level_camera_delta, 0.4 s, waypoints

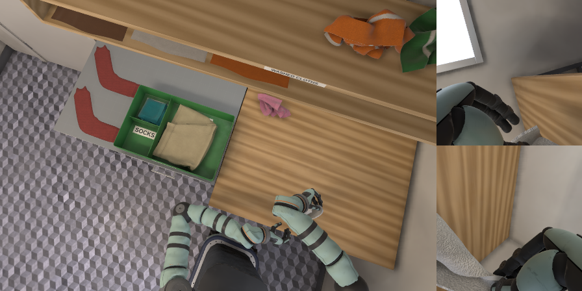R 365 960 -23, 69 56 -47, 39 25 88, 0, tips 12 29 106, 18 42 105, 4 42 106. L 272 1122 -120, 59 61 53, -67 0 74, 23, tips 13 -22 104, 18 -57 106, 4 -57 105. Base. Camera 2073, 0 98 21, 100 0 0

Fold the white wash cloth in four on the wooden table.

R500500500500500500501t505536482i496479488m500487492 L535508499505514494499t500500500i500500500m500500500 B500500500
